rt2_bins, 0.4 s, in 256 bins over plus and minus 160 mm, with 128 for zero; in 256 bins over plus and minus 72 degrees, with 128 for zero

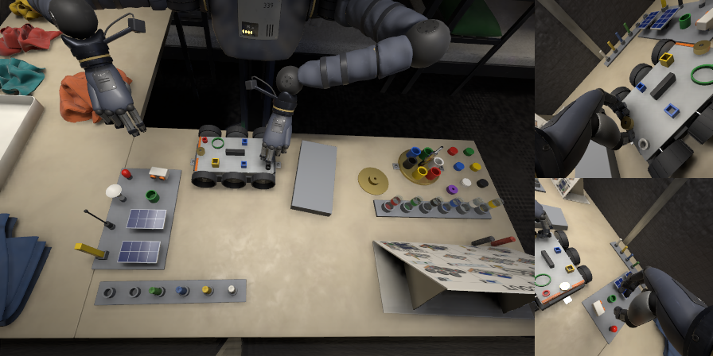R 481 -290 244, 0 0 -100, 91 42 0, 25, tips 15 27 124, 24 67 125, 6 67 125, -10 40 66, -21 39 59. L 448 42 81, 0 -1 -100, -97 25 0, 30, tips 15 -24 124, 24 -69 125, 6 -69 125, -10 -41 59, -22 -41 53. Base. Camera 883 -7 744, -46 6 -89, 1 100 6

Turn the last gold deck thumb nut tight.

0 128 128 128 128 128 128 189 128 128 128 128 128 128 128 128 128 128 128 128 128 128 128 128 128 128 128 128 204 171 128 128 128 128 127 128 128 128 128 128 128 132 128 128 131 128 128 128
